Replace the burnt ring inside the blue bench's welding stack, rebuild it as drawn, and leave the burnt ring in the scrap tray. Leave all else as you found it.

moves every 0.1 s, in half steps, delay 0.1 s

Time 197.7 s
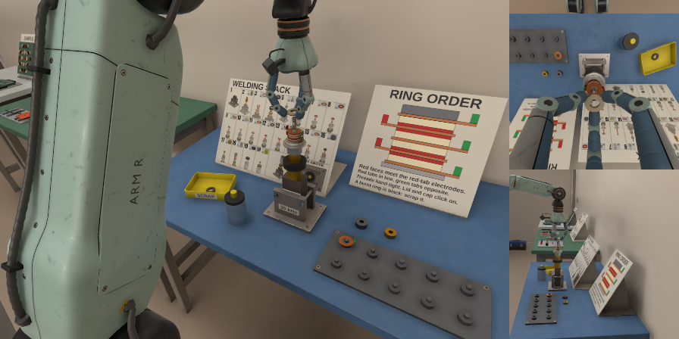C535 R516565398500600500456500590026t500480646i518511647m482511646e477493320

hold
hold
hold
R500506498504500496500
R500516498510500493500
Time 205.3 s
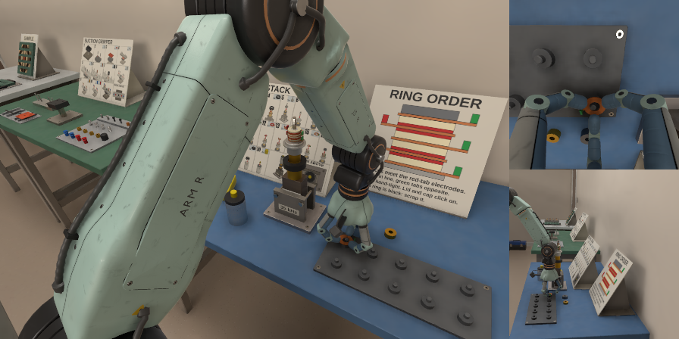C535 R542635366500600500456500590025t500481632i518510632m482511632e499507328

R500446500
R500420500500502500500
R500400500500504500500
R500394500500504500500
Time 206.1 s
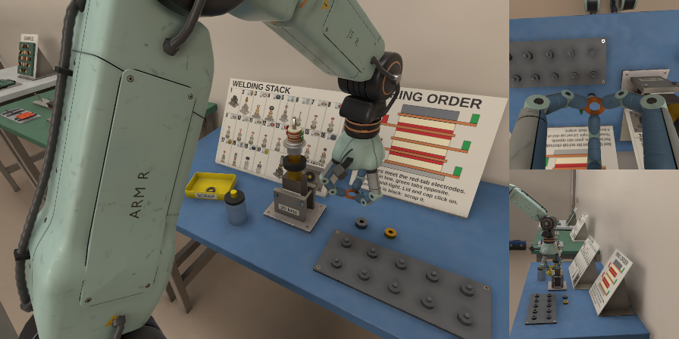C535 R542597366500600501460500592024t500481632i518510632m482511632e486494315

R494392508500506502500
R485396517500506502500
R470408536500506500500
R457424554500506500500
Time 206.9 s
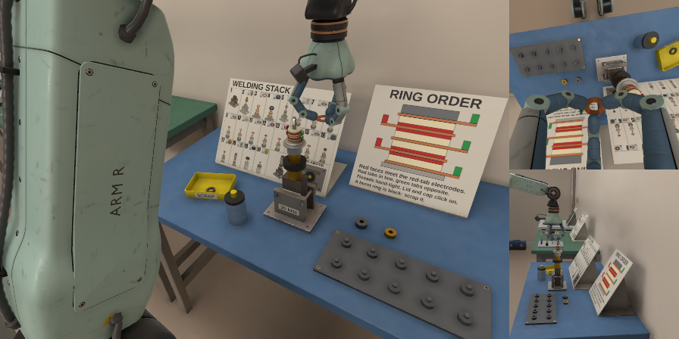C535 R527563384500600500468500595024t500481632i517511633m482510632e477490312

R447502565
R460518546
R479528527502502502500
R491528512
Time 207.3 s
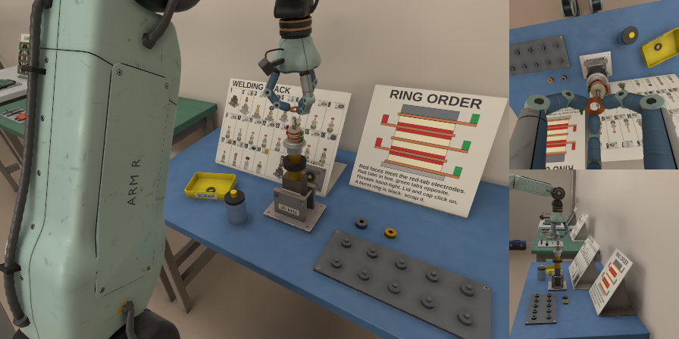C535 R516564397501600500470501595024t500481632i518510632m482511632e477492319

R498516502
R500506500
hold
hold
hold
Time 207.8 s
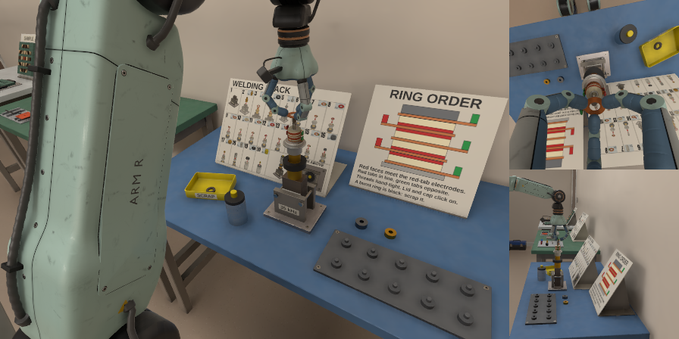C535 R516567398500600500470500595024t500481632i518510632m482511632e477493320

R500504498
R500512498
R500522498500498500500
R500530500
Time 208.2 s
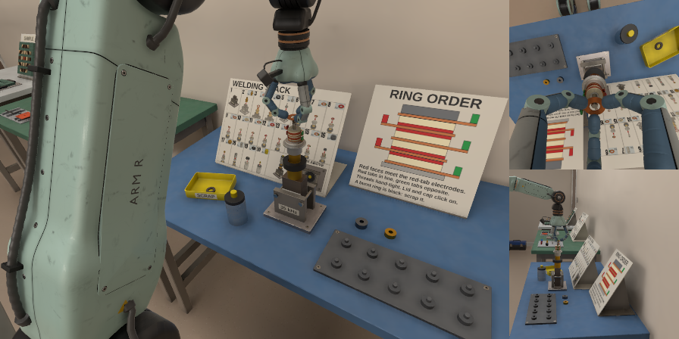C535 R516569398500600500470500595024t500481632i518510632m482511632e477493320

R500528500
R500518500
R500508500
hold
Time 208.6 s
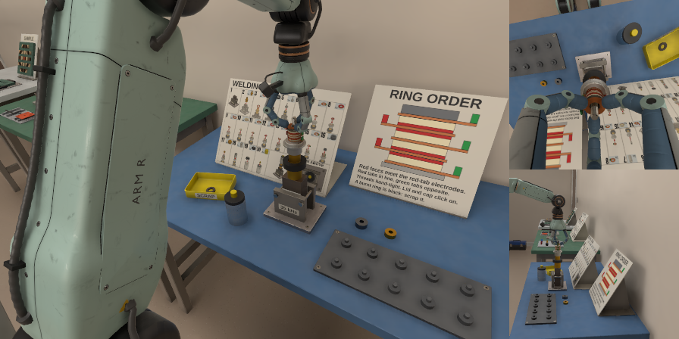C535 R516574398500600500469500595024t500481632i518510632m482511632e477493321

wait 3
Rt500501499
Rt500501500i499500500m501500500
Rt500498500i502501500m498501500
Rt500495500i504502500m496502500
Rt500488500i510506500m490506500
Rt500486502i511506502m490506502
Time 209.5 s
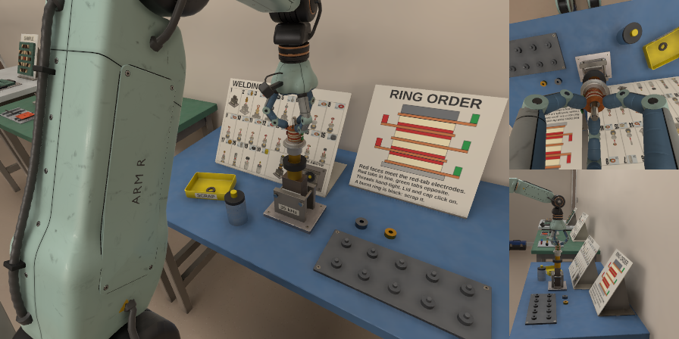C535 R516574398500600500469500595030t500478632i520512632m480512632e477493321

hold
Rt500495502i504502502m496502502
Rt500499501
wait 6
R500496500
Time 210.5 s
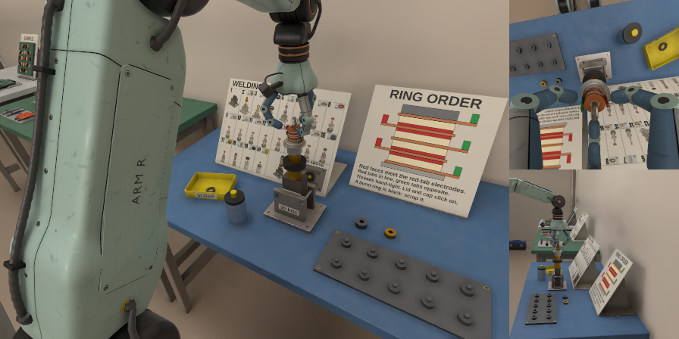C535 R516574398500600500469500595052t500466635i529517635m471517635e477493321

R500492500
R500492500
R500494500
hold
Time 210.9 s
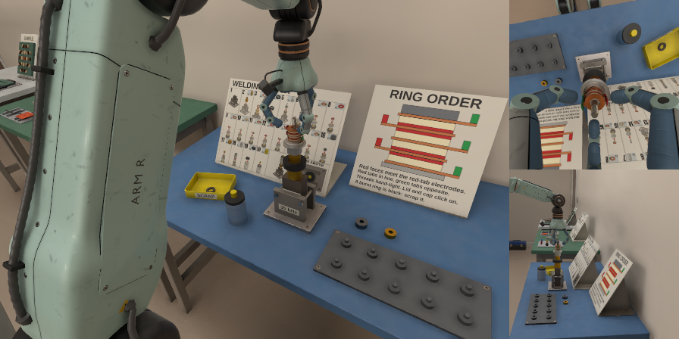C535 R516573398500600500469500595052t500466635i529517635m471517635e477493321

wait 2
Rt500498502i502501502m498501502
Rt500488508i511506508m489506508
Rt500471513i526515513m474515513
Rt500460510i535520510m465520510
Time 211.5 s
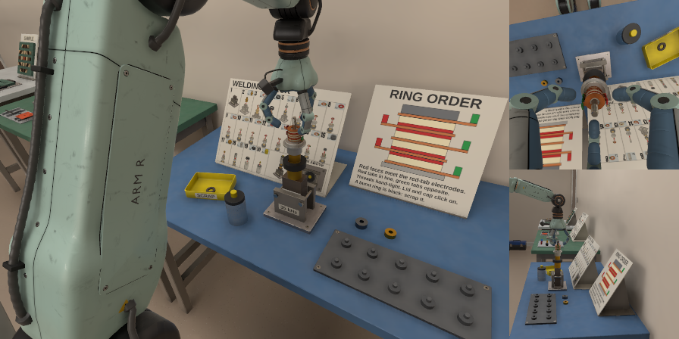C535 R516573398500600500469500595066t500459640i536521640m465520640e477493321

Rt500469504i531518503m469518503
Rt500479499
Rt500491498
hold
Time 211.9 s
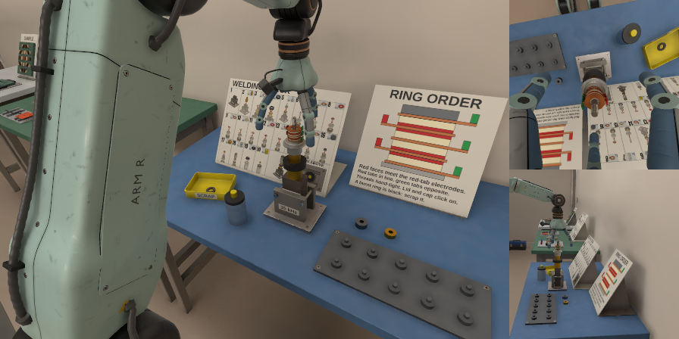C535 R516573398500600500469500595142t500420647i570540647m430540647e477493321

hold
hold
R500486500t500509500i491495500m509495500
R500470500t500513500i489494500m511494500
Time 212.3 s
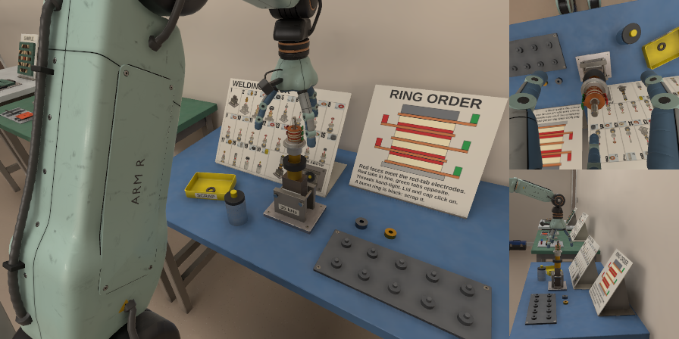C535 R516572398500600500469500595142t500418646i571541647m429541646e477493321

R502448498t500512500i490494500m510494500
R508434496t500508500i491495500m510494500
R529444489500498500500t500506500i490494500m510494500
R551470481500496500500t500505500i490494500m510494500
